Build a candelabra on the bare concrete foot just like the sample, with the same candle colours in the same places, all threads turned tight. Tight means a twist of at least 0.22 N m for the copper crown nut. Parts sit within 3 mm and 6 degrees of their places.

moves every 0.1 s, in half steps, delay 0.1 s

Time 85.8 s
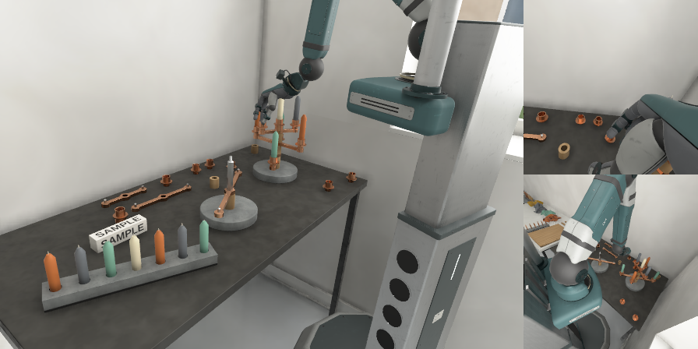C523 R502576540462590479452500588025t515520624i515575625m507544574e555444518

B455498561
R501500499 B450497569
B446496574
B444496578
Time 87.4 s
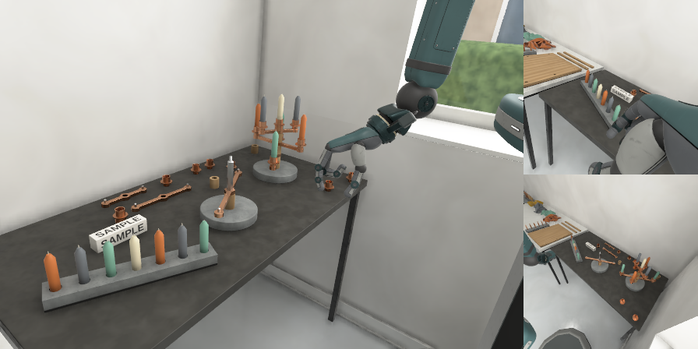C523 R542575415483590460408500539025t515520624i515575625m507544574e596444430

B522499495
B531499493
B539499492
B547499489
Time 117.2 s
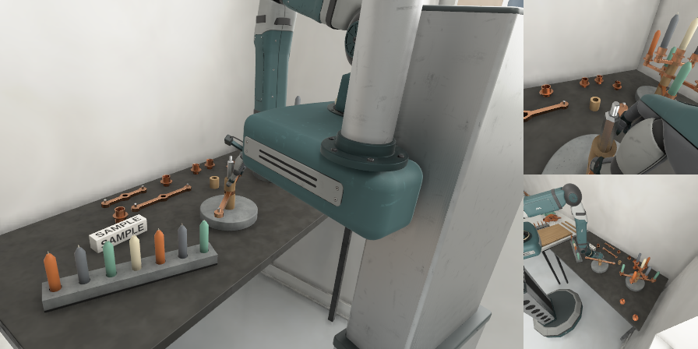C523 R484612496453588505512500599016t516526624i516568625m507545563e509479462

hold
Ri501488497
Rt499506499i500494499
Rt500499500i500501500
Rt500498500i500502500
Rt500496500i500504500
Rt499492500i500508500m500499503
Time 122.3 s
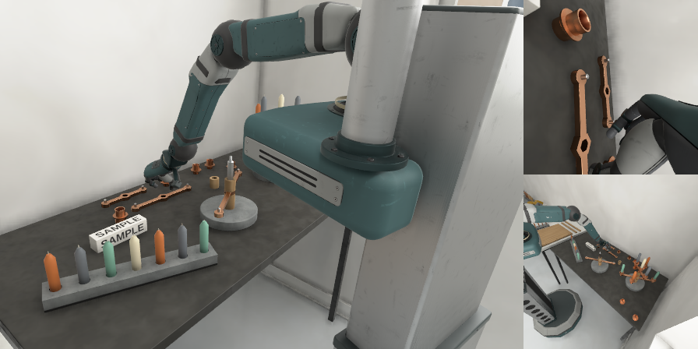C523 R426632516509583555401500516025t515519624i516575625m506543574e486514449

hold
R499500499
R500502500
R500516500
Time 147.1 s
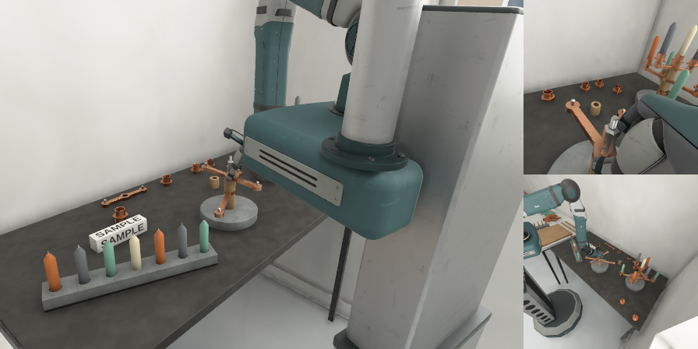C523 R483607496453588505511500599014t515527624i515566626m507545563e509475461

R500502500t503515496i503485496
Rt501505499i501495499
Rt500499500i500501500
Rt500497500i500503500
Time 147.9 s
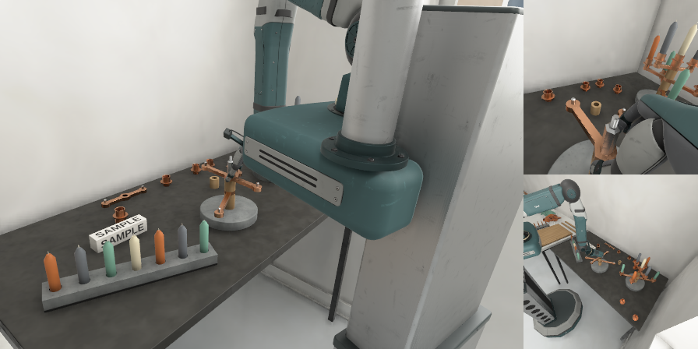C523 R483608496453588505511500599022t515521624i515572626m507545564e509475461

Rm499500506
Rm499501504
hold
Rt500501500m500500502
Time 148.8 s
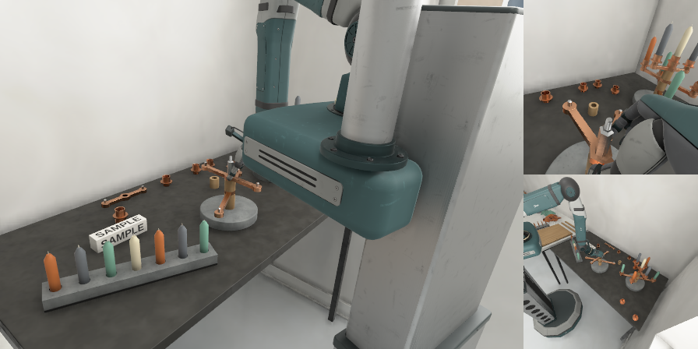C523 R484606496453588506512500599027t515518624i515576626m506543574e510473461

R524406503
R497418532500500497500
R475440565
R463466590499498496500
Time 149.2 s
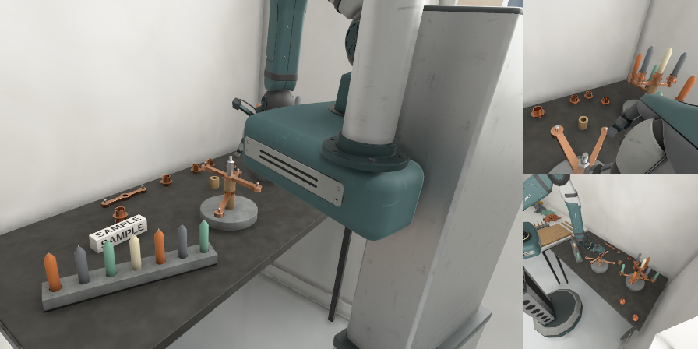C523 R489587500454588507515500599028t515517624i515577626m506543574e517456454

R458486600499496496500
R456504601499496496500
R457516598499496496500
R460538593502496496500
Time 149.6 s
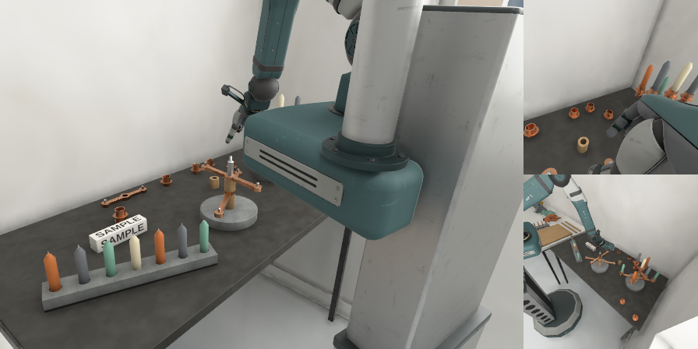C523 R481585517456590505513501599028t515517624i515577626m506543574e516457455

R467558583
R475580565500498497500
R480592553
R484600542501498499500
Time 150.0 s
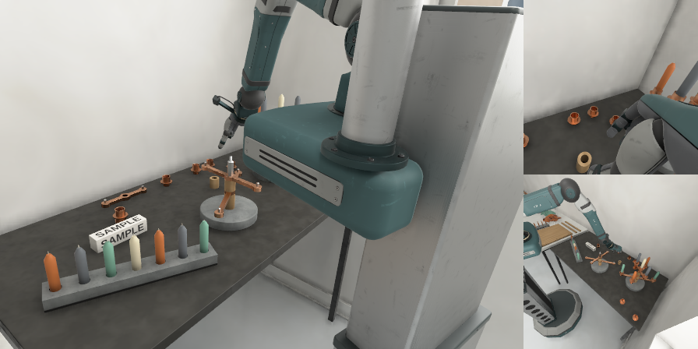C523 R473598536458591504511501599028t515517624i515577626m506543574e513473462

R487602536
R490596531
R492586526501500499500
R493572522
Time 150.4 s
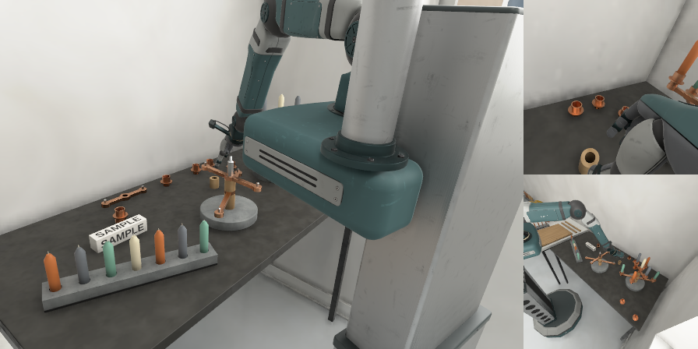C523 R470616543459591503510501600028t515517624i515577626m506543574e511496467

R495556518
R498532510
R501512504
hold
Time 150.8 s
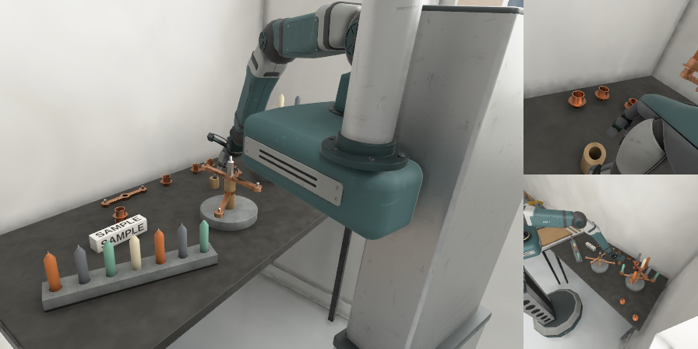C523 R468628547459591503509500600028t515517624i515577626m506543574e511510467

R501500499500500500500
R499504499
R489516502500498500500
R480530502500496500500
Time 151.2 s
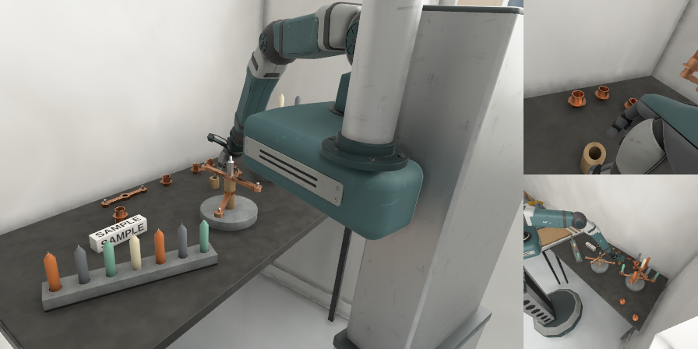C523 R468628547459591504509500600028t515517624i515577626m506543574e511511467

R484538501
R493532501
R499518499
hold
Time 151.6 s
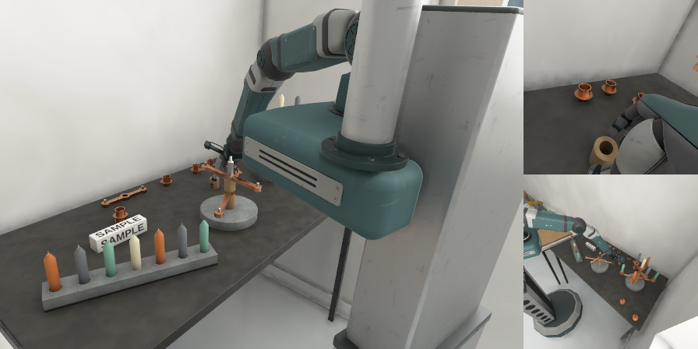C523 R465634547459591503508500600028t515517624i515577626m506543574e511520465

R500500500
Rt500505500i500494500
hold
Rt500505500i500494499
Rt500504500i500494499
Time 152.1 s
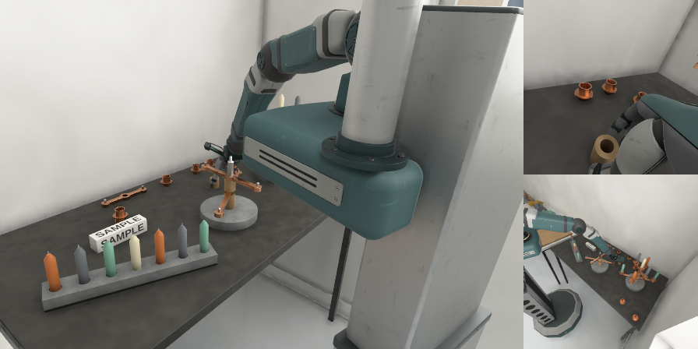C523 R465635547459591503508500600023t515520624i515573626m506543574e511521465

Rt500504500i500495500
hold
Rt501500500i500501500
Rt501505499i501495499m500500499
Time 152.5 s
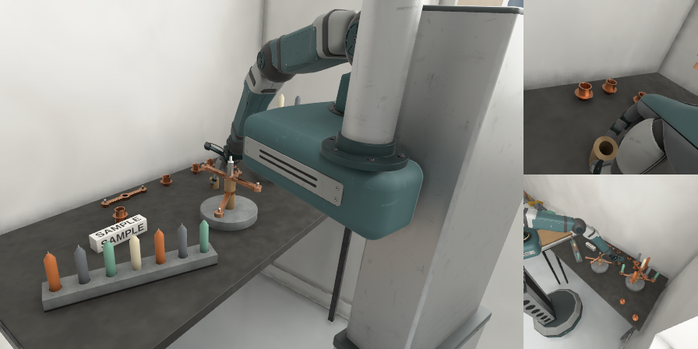C523 R465635547459591503508500600018t515523624i515569626m506543574e511521465

Rt501511498i501490497m500500497
Rt501513497i502486496
Rm500500497
Rt501514497m500500497
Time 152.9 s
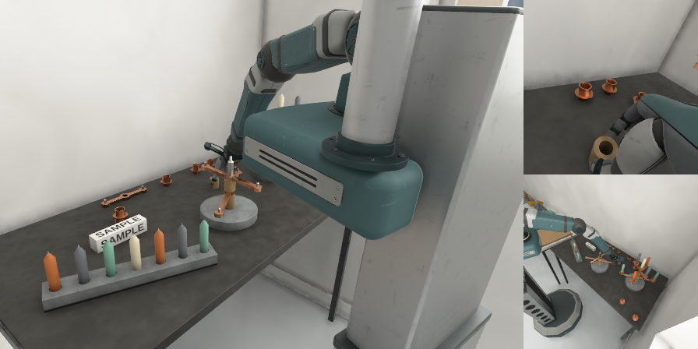C523 R465635547459591503508500600016t515524624i516567625m506543572e511521465

Ri501487497m500500497
Rm500500497
Rm500500497
R501494499
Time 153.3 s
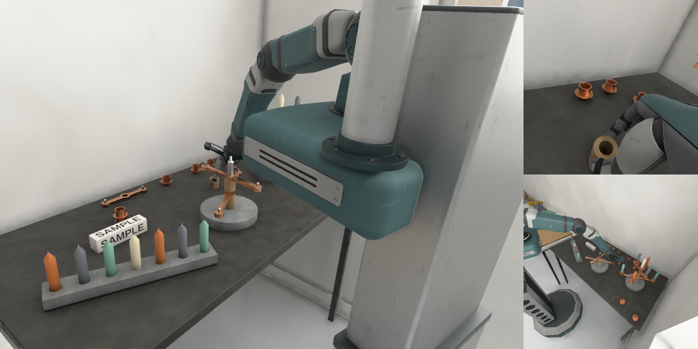C523 R465635547459591503508500600016t515525624i516567625m506543569e511521465

R503468495m500500497
R503436489
R507410481m500500497
R508400474
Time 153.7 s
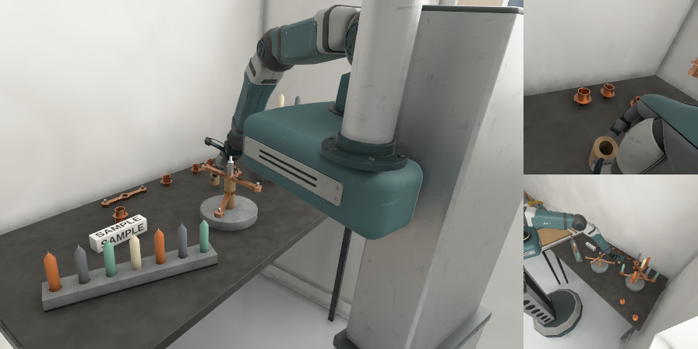C523 R466629546459591503508500600016t515525624i515567625m506543565e510512466

R510396469
R510396469m500501499
R510394469
R509396468
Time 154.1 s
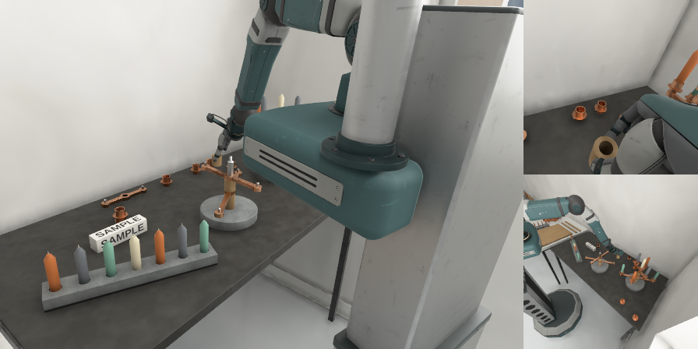C523 R468610541459591503508500600016t515525624i515567625m506543563e510487465

R512400460499498499500
R515408448
R524430430
R529456415500498500500
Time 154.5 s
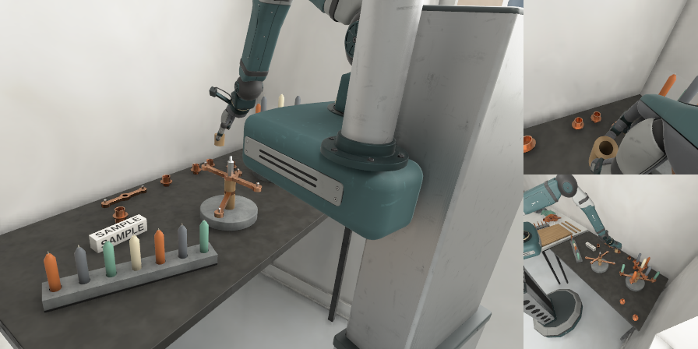C523 R471587532459591503507500600016t515525624i515567625m506544563e513466458

R532480404
R532494404
R530500414499498499500
R525502426
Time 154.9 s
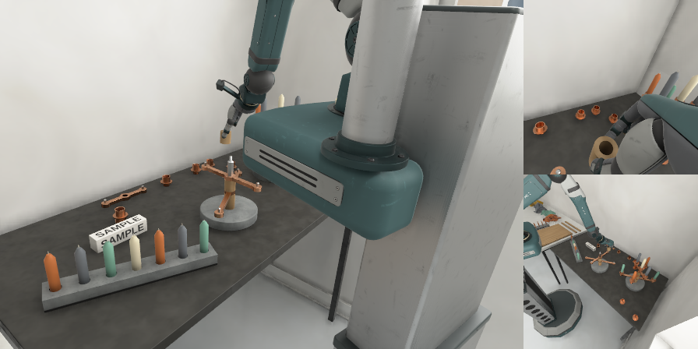C523 R478581513459591503506499600016t515525624i515567625m506544563e516453451

R519502440
R514500453
R508500474
R502500490500500500500
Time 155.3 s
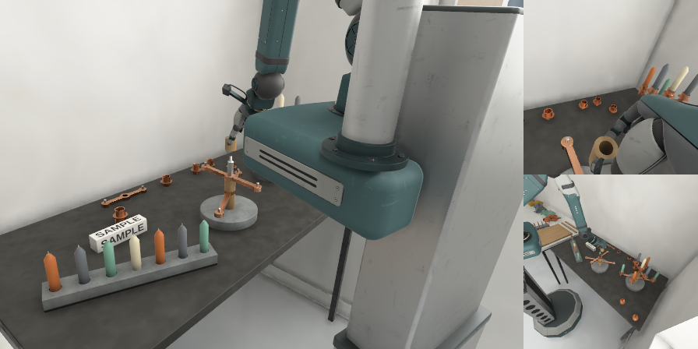C523 R483581500459591502505500600016t515525624i515567625m506544563e516449448

hold
hold
R498514491499498499500
R499526484
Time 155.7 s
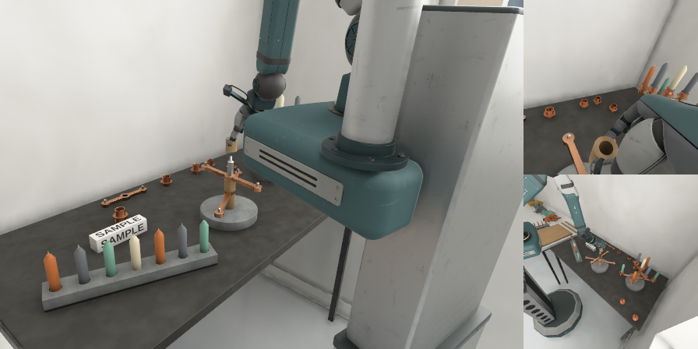C523 R483581499459591502505500600016t515525624i515567625m506544563e516449448

R499530487
R499526496
R500516500
hold
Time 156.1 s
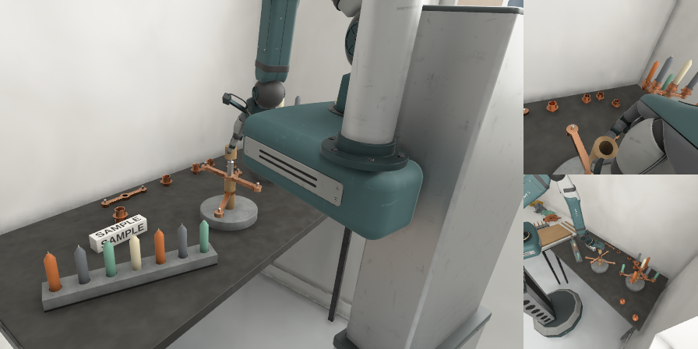C523 R483586496459591501504500600016t515525624i515567625m506544563e514453451

hold
hold
R500500500
R500502500
R500504500
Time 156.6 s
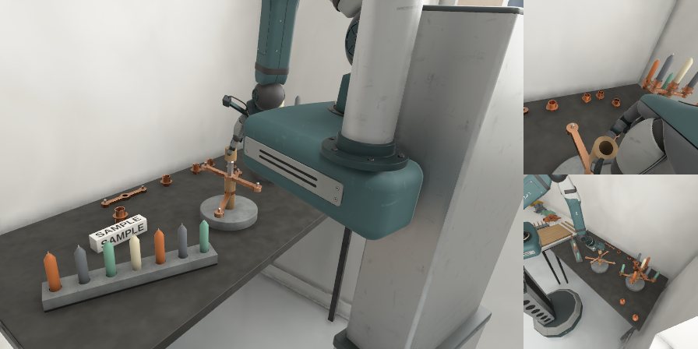C523 R483587497459591501504500600016t515525624i515567625m506544563e514454451

R500508500
R500510500
R500512500
R500512500t500513497m500501500
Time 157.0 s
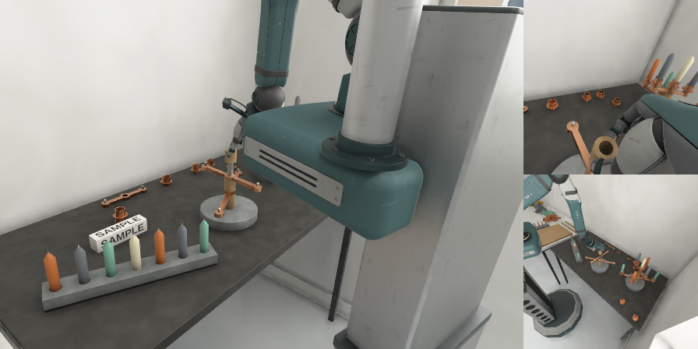C523 R483589497459591501504500600016t515525624i515567625m506544563e514455452

R500508500
hold
hold
R500524500
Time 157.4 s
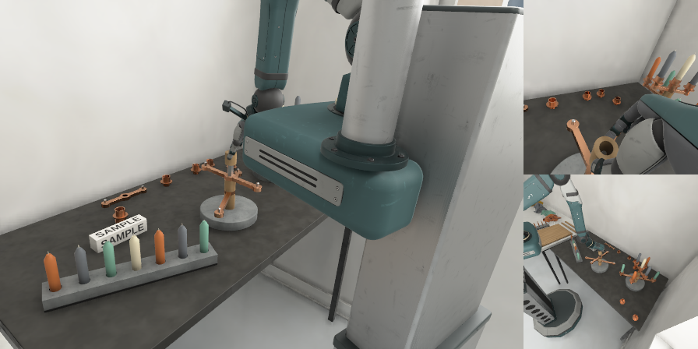C523 R483590497459591501504500600017t515525624i515567625m506545563e513457453

R500548500
R500550500
R500534500
R501518499
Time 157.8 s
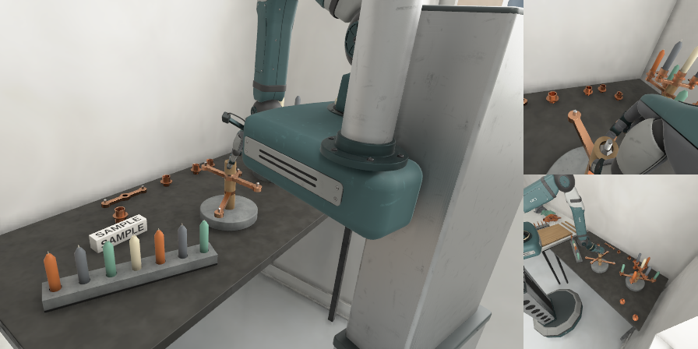C523 R483598497460591501504500600017t514525624i515567625m506545563e511463456

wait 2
R500500500
Rt501510498i501490498
Rt500503499i500497499
Rt500499500i500501500
Rt500497500i500503500
Rt500495500i500505500
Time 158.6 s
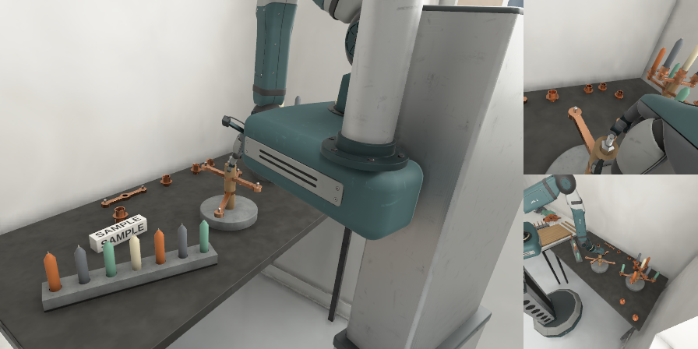C523 R483600496459591501504500600019t514523624i515569625m506545563e511466457

Rt500492500i500509500m500499505
Rt501494500i500507500m500498507
Ri500504500m500498507
Rt501499500m500500506
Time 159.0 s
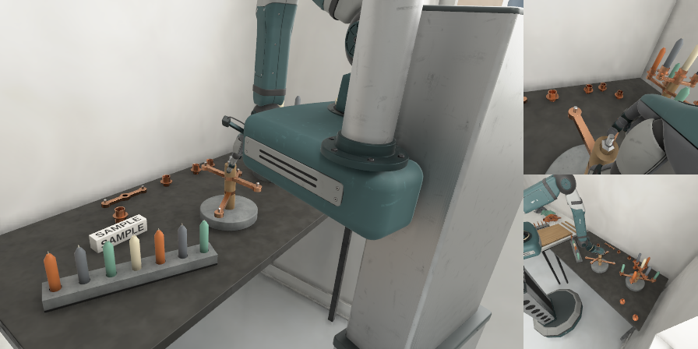C523 R483600496459591501504500600029t515516624i515577625m506544568e511466457

Rm500500505
hold
hold
R518478500500504500500
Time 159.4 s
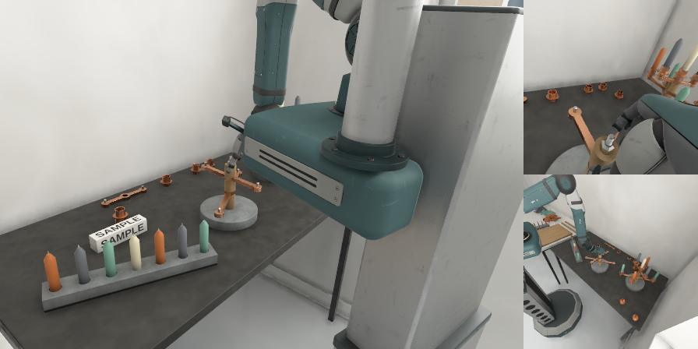C523 R483600496459591501504500600030t515516624i515577625m506543574e511466457

R540454499500508500500
R555438501500512500500
R565438506500514500500
R576448513500518500500
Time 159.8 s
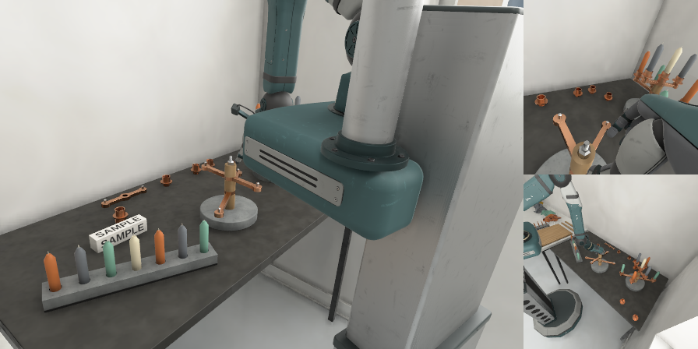C523 R491590497459591504510500599030t515516624i515577625m506543574e516458455

R585462517500520500500
R591468520500522500500
R592470522499522499500
R588472520499522499500
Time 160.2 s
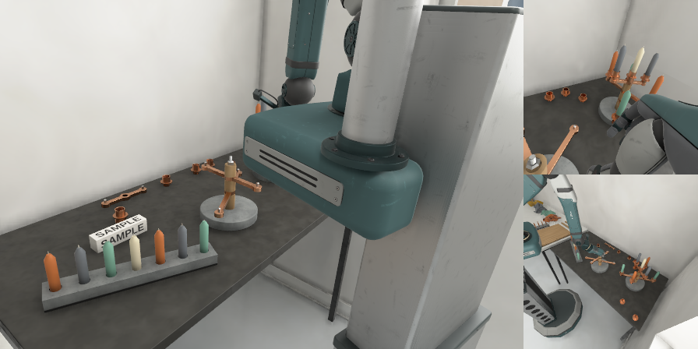C523 R509582500460591510525500597030t515516624i515577625m506543574e527449452

R581472518500520500500
R573476515501518499500
R560480513501514499500
R538490509
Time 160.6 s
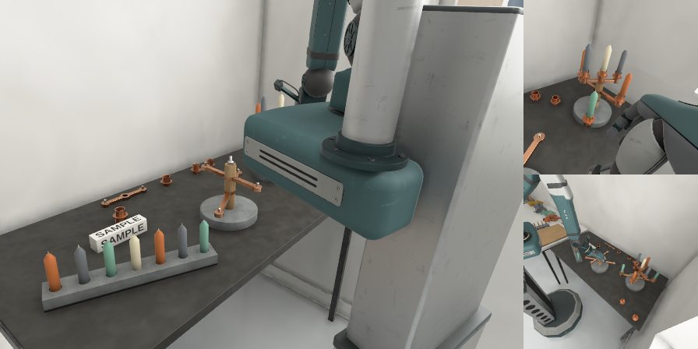C523 R525576504462591516538500592030t515516624i515577625m506543574e537444449

hold
R504500502
hold
hold
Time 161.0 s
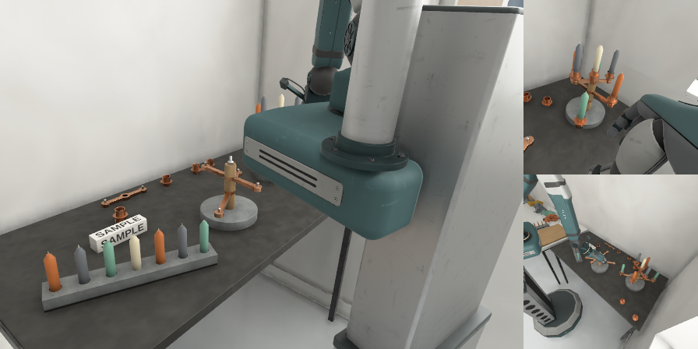C523 R528575505463592517540500592030t515516624i515577625m506543574e540443449

hold
B502500504
B509500517
B519501535
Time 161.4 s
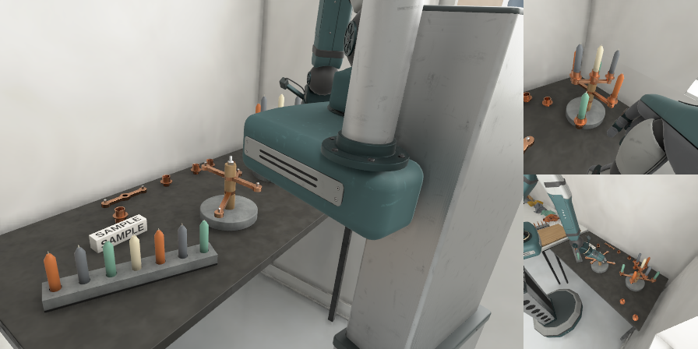C523 R528575505463591517540500592030t515516624i515577625m506543574e540443449

R496502501 B528501552
B533502562
R497500500 B536502567
B536502567
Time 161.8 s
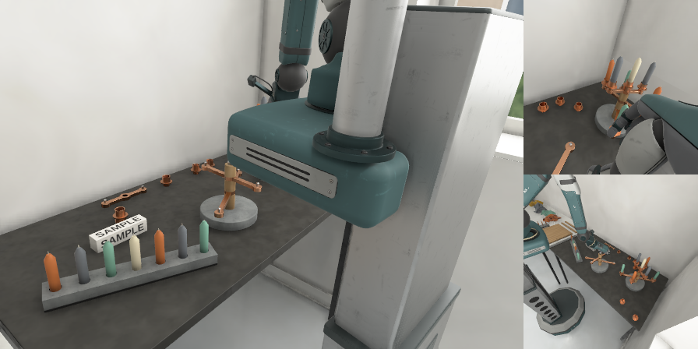C523 R499576508461591510525500597030t515516624i515577625m506543574e524443454

B533502560
B527501550
B518501534
R504498499 B508500515
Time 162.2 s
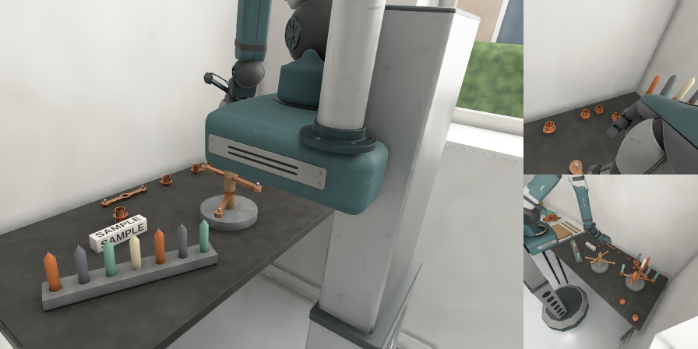C523 R470576507460592504509500600030t515516624i515577625m506543574e501443458

R506498500
hold
R500500500
hold
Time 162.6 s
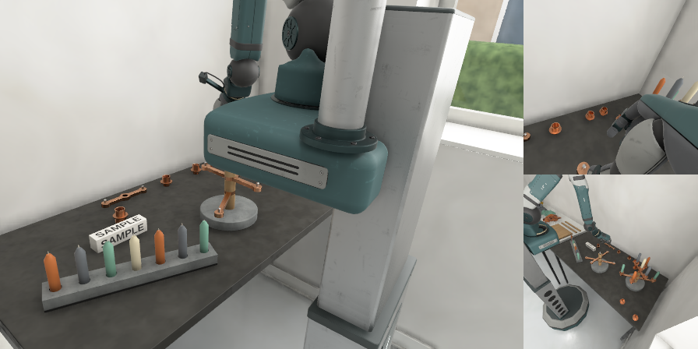C523 R468575507460591503507500600030t515516624i515577625m506543574e498443458

hold
hold
R476520503500494500500
R447544507499490499500
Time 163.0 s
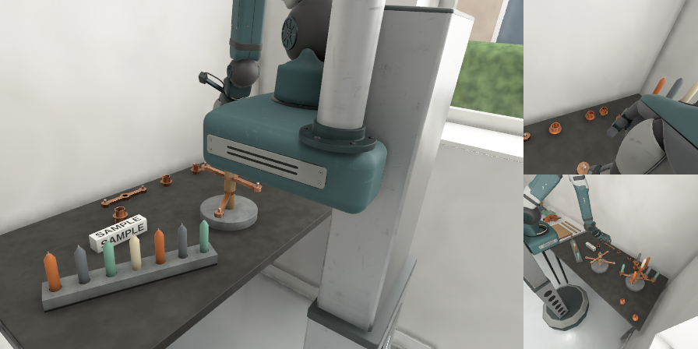C523 R468576507460591503507499600030t515516624i515577625m506543574e498443458

R426562510499486499500
R419566511500484500500
R417566510501484499500t500505500i500495500
R415568510501484499500t500503500i500497500
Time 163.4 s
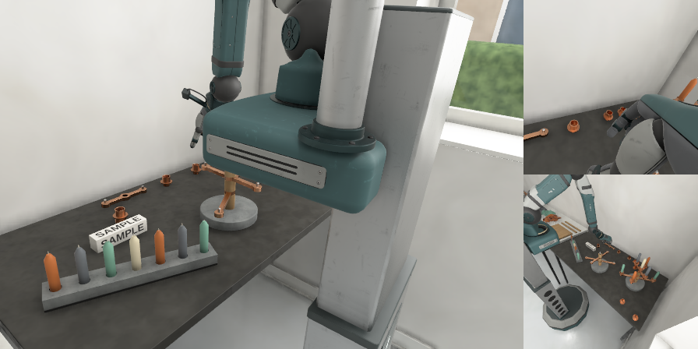C523 R452589509461592498496500600029t515516624i515577625m506543574e488454464

R415568510501484499500t500506500i500495500
R415568510501484499500t500499500i500499500
R415568510500486500500t499500500i500501500
R415568510500486500500t500499500
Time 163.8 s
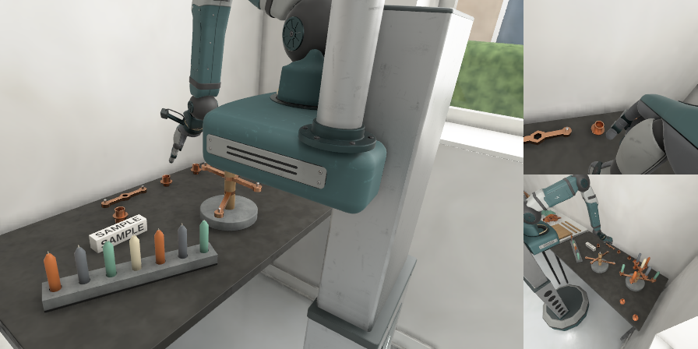C523 R435603511462592494485500599024t515520624i515573625m506543574e477469467

R415568510501486499500i500501500
R417568510501486499500
R417566510500488500500
R417566510500490500500
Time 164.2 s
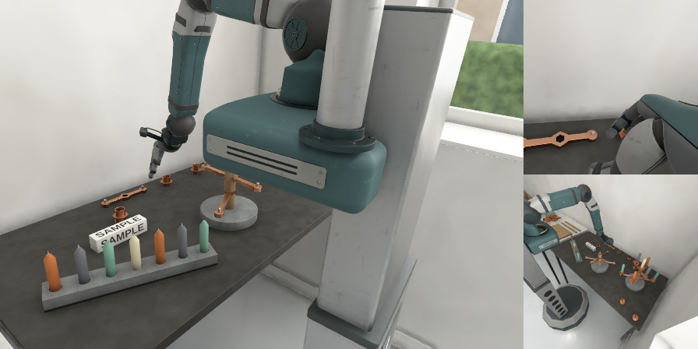C523 R417618513464593490475500597025t515519624i515575625m506543574e468486467

R426560510500490500500
R434554508501490499500
R444544507
R457534506501494501500
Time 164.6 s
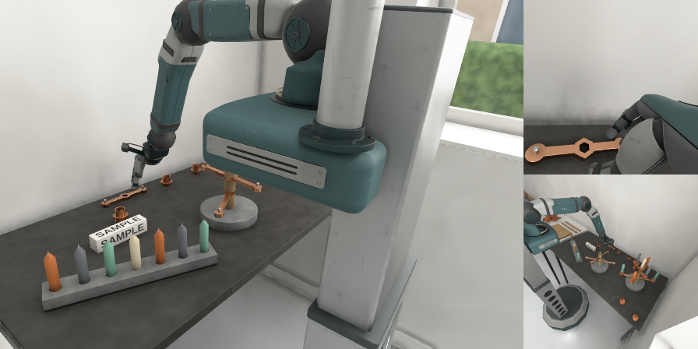C523 R402630515466593488468501595025t515519624i515575625m506543574e463503464

R476518506
R491506502
hold
R501500499500500500500
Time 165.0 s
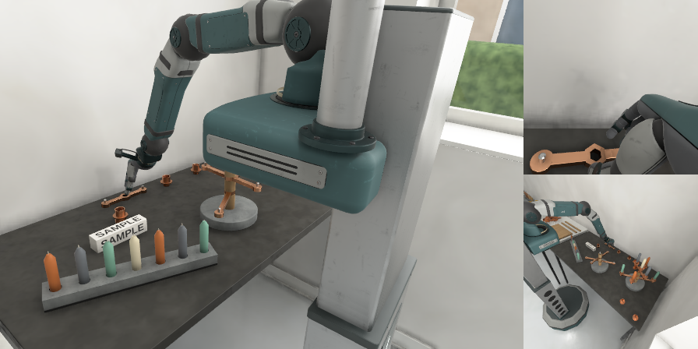C523 R397634515466593488466500594025t515519624i515575625m506543574e462511462

R500502500
R492514497500498500500
R485528495
R489532497
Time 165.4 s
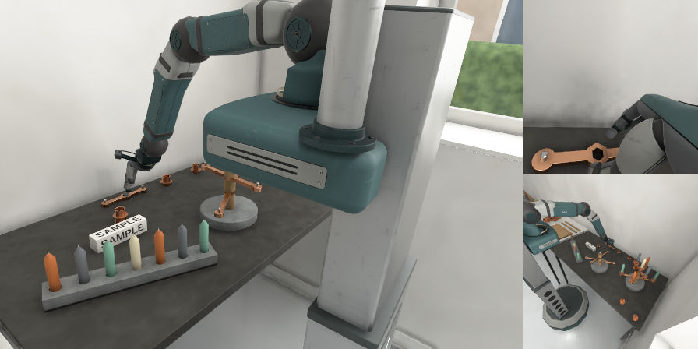C523 R396635515466593487466500594025t515519624i515575625m506543574e462513462

R497526500
R500514500
hold
hold
